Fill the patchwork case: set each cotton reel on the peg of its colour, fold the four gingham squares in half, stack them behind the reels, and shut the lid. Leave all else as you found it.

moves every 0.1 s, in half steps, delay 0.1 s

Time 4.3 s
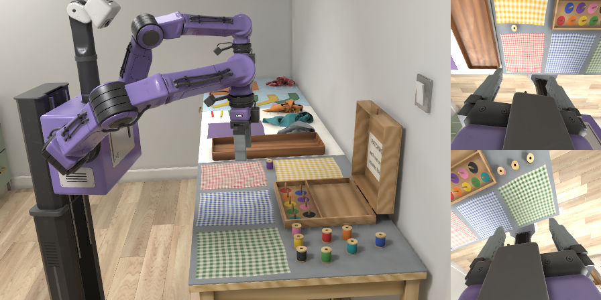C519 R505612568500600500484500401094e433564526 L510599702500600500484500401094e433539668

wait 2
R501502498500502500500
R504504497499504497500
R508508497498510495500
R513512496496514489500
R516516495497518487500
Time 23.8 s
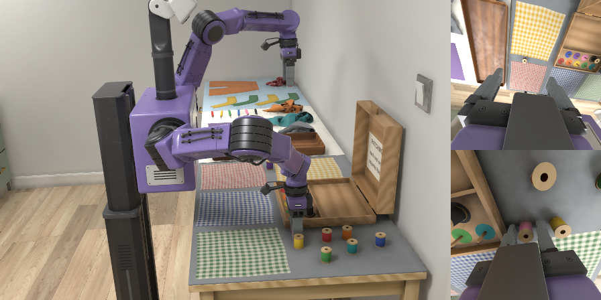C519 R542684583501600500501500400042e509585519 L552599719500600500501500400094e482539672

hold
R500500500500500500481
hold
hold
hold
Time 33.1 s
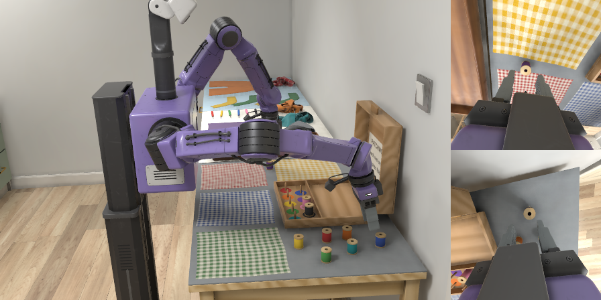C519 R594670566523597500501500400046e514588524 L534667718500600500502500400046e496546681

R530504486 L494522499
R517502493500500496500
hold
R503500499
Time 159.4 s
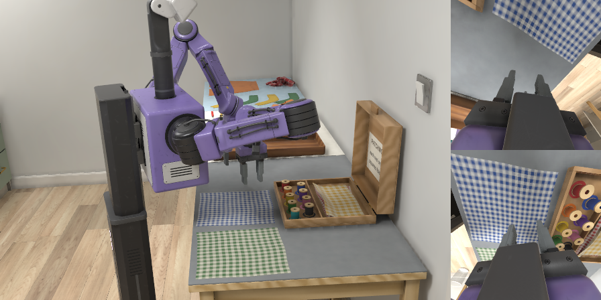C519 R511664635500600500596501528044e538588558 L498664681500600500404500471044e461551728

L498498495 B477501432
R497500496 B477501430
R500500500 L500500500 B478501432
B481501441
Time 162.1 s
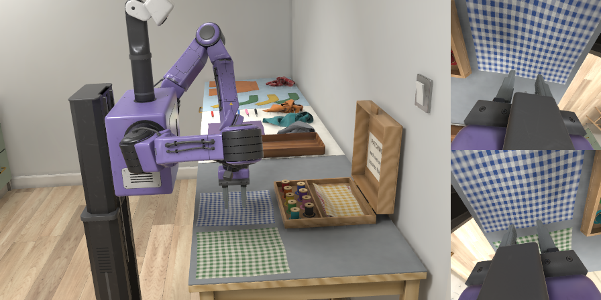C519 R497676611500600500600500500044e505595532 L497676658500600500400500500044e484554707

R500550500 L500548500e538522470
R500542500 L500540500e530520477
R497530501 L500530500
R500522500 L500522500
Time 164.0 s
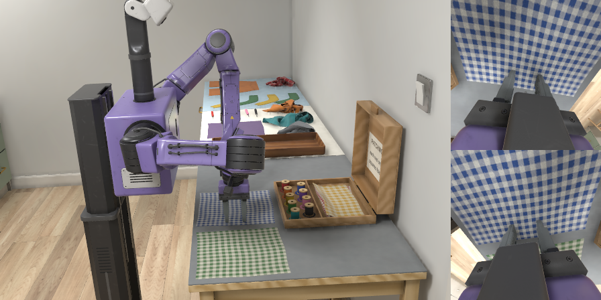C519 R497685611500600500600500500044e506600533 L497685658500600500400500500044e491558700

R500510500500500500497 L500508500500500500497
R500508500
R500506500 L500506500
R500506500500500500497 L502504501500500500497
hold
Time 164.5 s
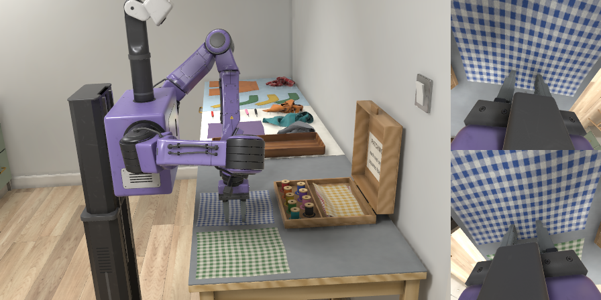C519 R497685611500600500600500500042e506600533 L497685658500600500400500500041e491558700

R500504500500500500497 L502504501500500500497
hold
R503506499500500500497 L502504501500500500497
hold
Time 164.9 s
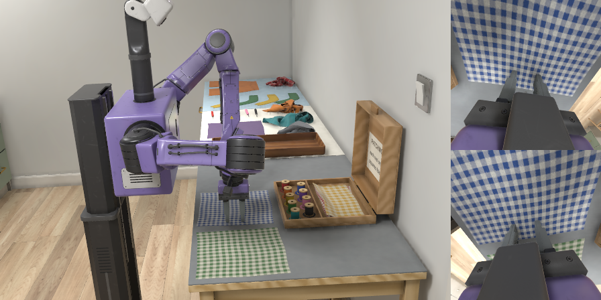C519 R497685611500600500600500500037e506600533 L497685658500600500400500501037e491558700

R503506499500500500497 L502506501500500500497
hold
R503506499500500500497 L502506501500500500497
hold
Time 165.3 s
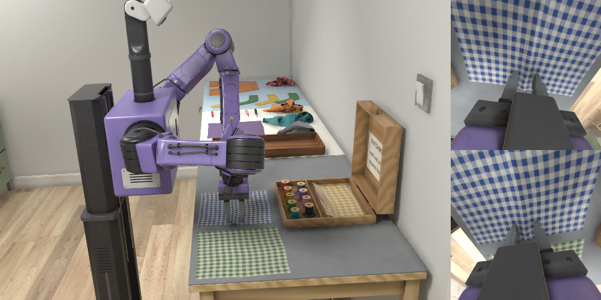C519 R497685611500600500600500500033e506600533 L497685658500600500400500501032e491558700

R503506499500500500497 L502504501500500500497
hold
R503506499500500500497 L502506501500500500497
hold
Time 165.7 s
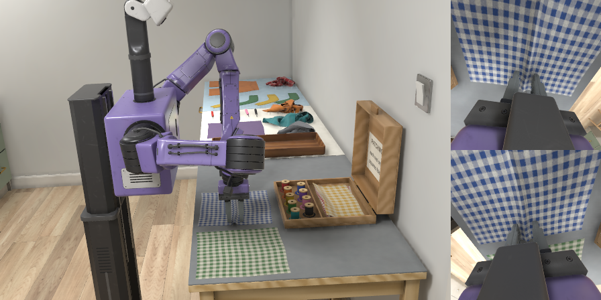C519 R497685611500600500600500500028e506600533 L497685658500600500400500501028e491558700

R500506500500500500497 L502506501500500500497
hold
R500506500500500500497 L503504499500500500497
hold
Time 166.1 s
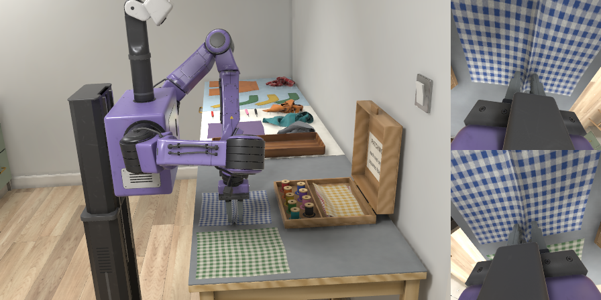C519 R497685611500600500600500500024e506600533 L497685658500600500400500501024e491558700

R503506499500500500497 L503506499500500500497
hold
R503506499500500500497 L502506501500500500497
hold
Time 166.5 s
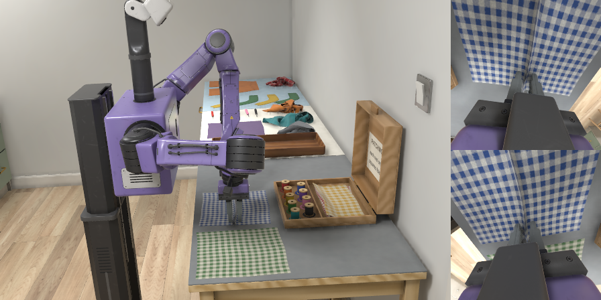C519 R497685611500600500600500500019e506600533 L497685658500600500400500501019e491558700

R503506499500500500497 L502504501500500500497
hold
R503506499500500500497 L502506501500498500497
hold
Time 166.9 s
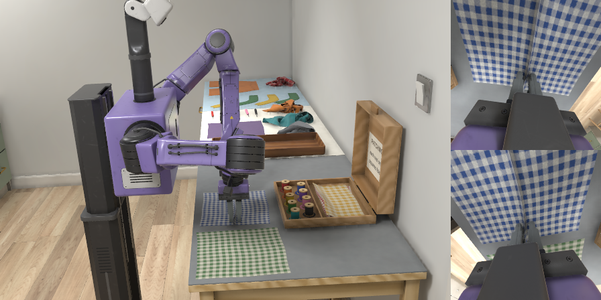C519 R497685611500600500600500500015e506600533 L497685658500600500400500501015e491558700

R503506499500500500497 L502506501500500500497
hold
R500506500500500500497 L504504500500500500497
hold
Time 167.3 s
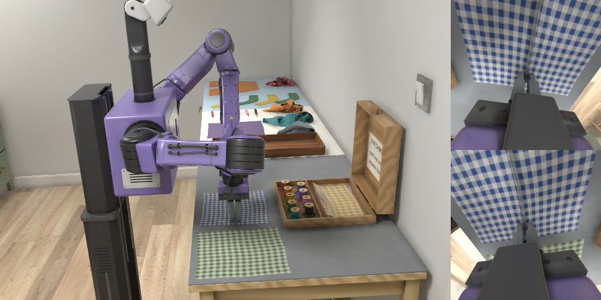C519 R497685611500600500600500500004e506600533 L497685658500600500400500501006e491558700

L504506500500500500497
R503508499500500500497 L502506501
R503506499 L502506501
hold
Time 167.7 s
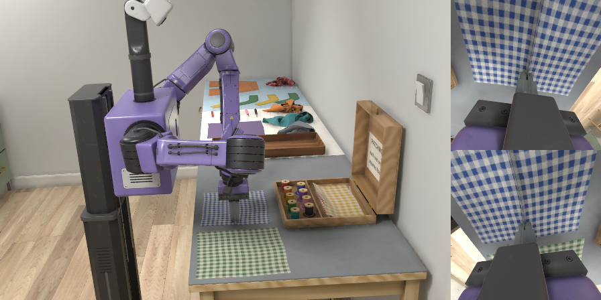C519 R497685611500600500600500500002e506600533 L497685658500600500400500501002e491558700

hold
hold
R503508499500500500508 L502504501
hold
R503506499 L502506501
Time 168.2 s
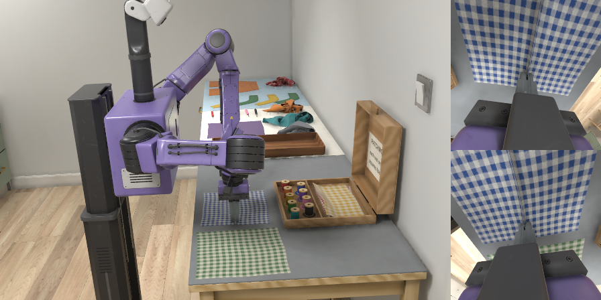C519 R497685611500600500600500500002e506600533 L497685658500600500400500501002e491558700

hold
hold
hold
hold
hold
R503508499 L502504501
hold
R503506499 L502506501
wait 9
R503508499500500500504
hold
hold
hold
hold
hold
hold
R503502499 L502500501
R503496499 L502494501
R504486500 L504484500
R504472500 L503470499
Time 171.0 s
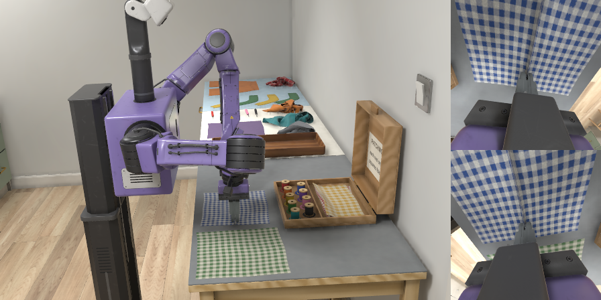C519 R497685611500600501600500500002e506599533 L497685658500600500400500501002e490557701

R503456499498502499500 L503456499
R503446499e494466495 L503446499
R504436500e492464494 L506436501501498503500
R507430499 L509430500
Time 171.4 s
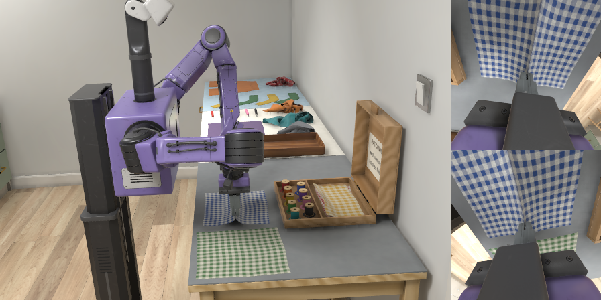C519 R498677611500600500600500499002e505595532 L498677658500600500400500501002e485554706

R512426499 L512426499
R516426499 L514426498500500500500
R521426499499500497500 L519426498499500497500e452488541
R524426501 L523428498500500496500e454490537
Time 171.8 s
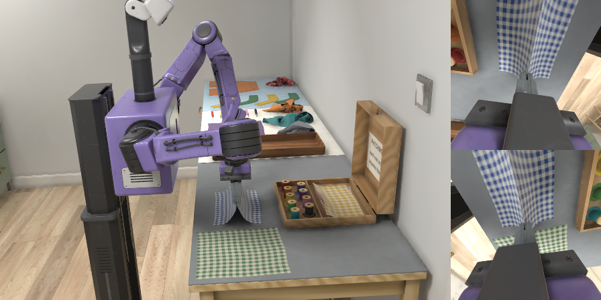C519 R499667611500600500600500499002e503589531 L499667658500600500400500500002e479551711

R527428500 L527428500
R529428501499498497500e486468493 L530430499502500496500
R530428499500498496500e486472493 L530428499500500496500
R530428499 L530430497
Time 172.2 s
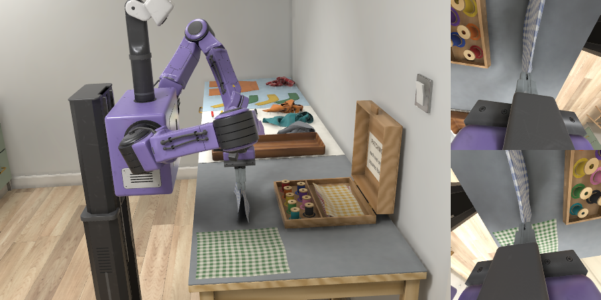C519 R503656611502600500600498499002e501583529 L504656658502600500400502500002e472550717

R530432497500500496500 L528430498
R528434498 L528434498499500497500
R523446498499500497500 L522446500
R518458500 L518460500501500498500
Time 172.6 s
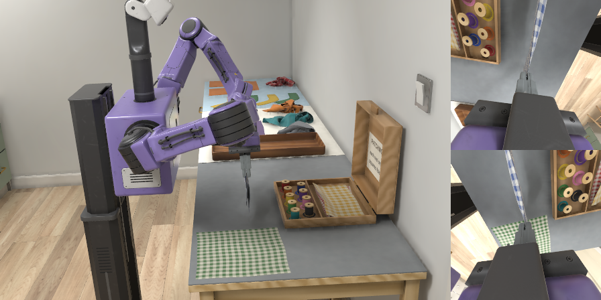C519 R508646611504600500600496500002e498578528 L508645658504600500400504500002e467549719

L512476499
R506488501
hold
L500498500
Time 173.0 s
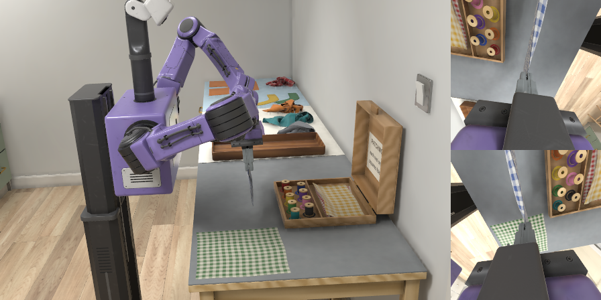C519 R510641611505600500600495500002e497576528 L510641658504600500400504500002e466548719

hold
hold
hold
hold
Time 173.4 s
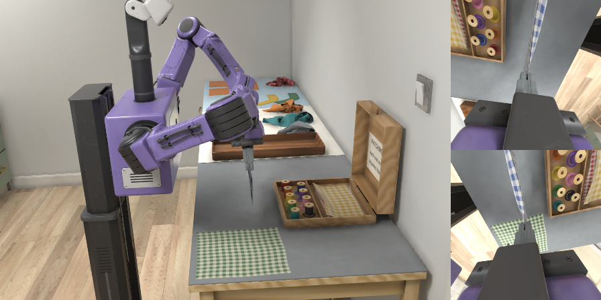C519 R510641611505600500600495500002e497576528 L510641658504600500400504500002e465548719

R504500500501500498500 L504500500499500497500
R512498499 L512500499
R521496497500500496500 L522498500500498496500
R533494497499500493500e503508499 L532496498501498494500
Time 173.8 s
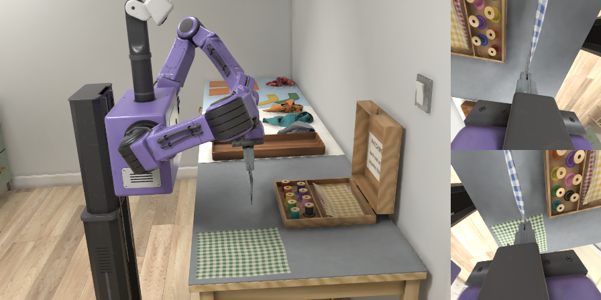C519 R511641611506600500600494500002e497576528 L511641658505600500400505500002e466548719

R547494497500498491500 L546494498500498491500
R558492496499498488500 L555492497501500489500
R572490496500498487500 L569490497501500485500e521504488
R581490494501498485500 L579490495500498482500
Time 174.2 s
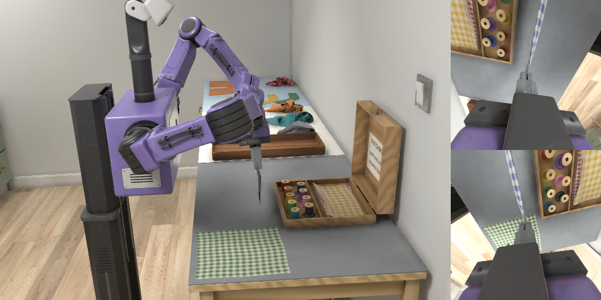C519 R519640610511599500599489501002e498577528 L519640658510599500401510499002e468548717

R590490494502498483500 L588492495500498482500
R597492495500500482500e511516505 L594492496500498482500
R599494494500500482500e513520509 L597494498499500484500
R600496497499500484500e516522513 L599496498499500484500
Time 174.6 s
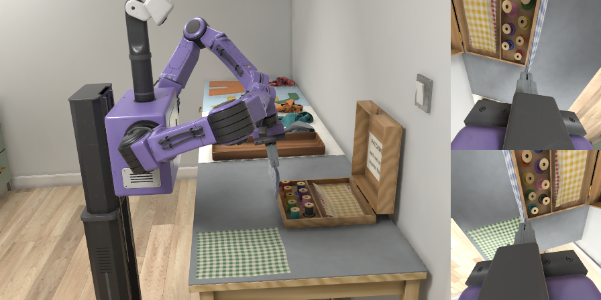C519 R533639609519598500598481501002e499579529 L533639657519598501402519498002e473549714

R600498497501498485500e514522512 L599500498501500485500
R600500497501498485500e515522514 L599500498501498485500
R600500497501498485500e516522517 L598500496501498485500
R601500495501500485500e517522520 L598500496501498485500
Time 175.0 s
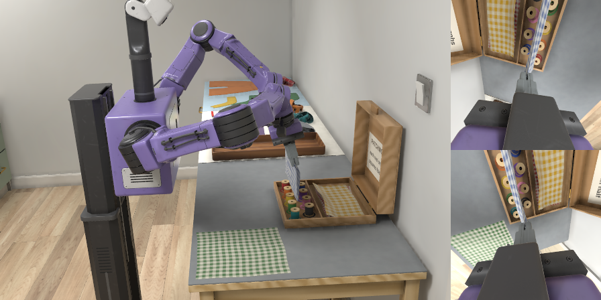C519 R549639609526597501596474502002e501582531 L548639657526596501404526498002e479551710

R601500495501500485500e516520522 L597500498501500485500
R600500497501500485500e517522524 L599500498501500485500
R600502497499500484500e516522526 L599502498499500484500
R600506497499500484500e517524529 L599506498499498484500
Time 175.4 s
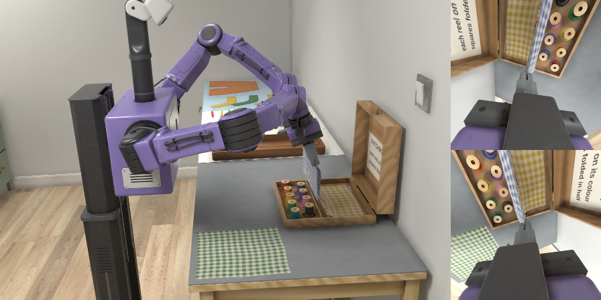C519 R564639609533594501594467502002e504586535 L563639656533594501406533498002e486555706

R599512498499500484500e516524530 L598512500499500484500
R597518499501498485500e519530534 L597518499501500485500
R592524499501500485500e517530533 L592524499500500487500
R588528499500500487500e516532535 L587528501500500487500
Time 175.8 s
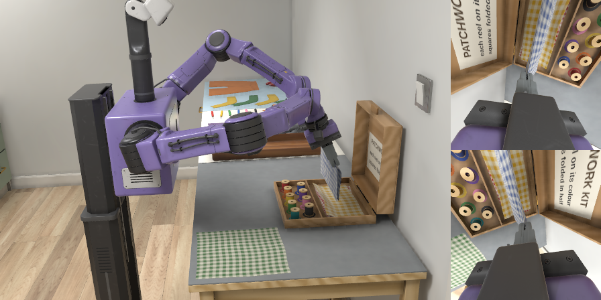C519 R577641608539592501592461502002e506588539 L576641656539592501408539497002e491559703

R579530499500500487500e513530531 L578530501499500488500
R569530501e512530533 L568530503501500489500
R558528500500500491500 L559530503
R551526501501500494500 L550528503501500494500
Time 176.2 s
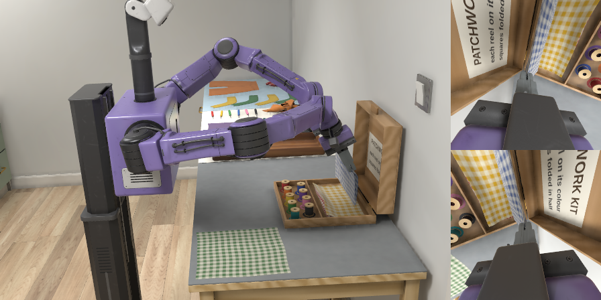C519 R590646608545589501589455503002e509594546 L589646656545589501411545497002e498567698

R542524501501500494500 L542524501501500494500
R534520499 L533520501
R525514499 L524514501
R516510499 L517510502
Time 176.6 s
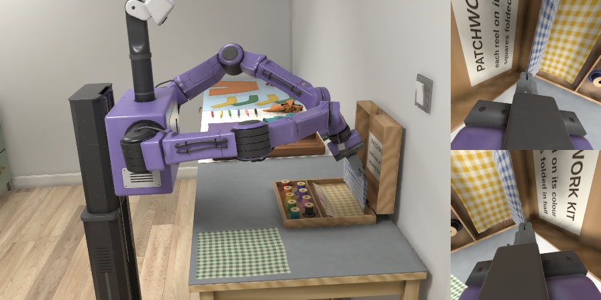C519 R596649609547588501588453502002e510596549 L595649656547588501412547497002e501571696

hold
R504502500
hold
hold
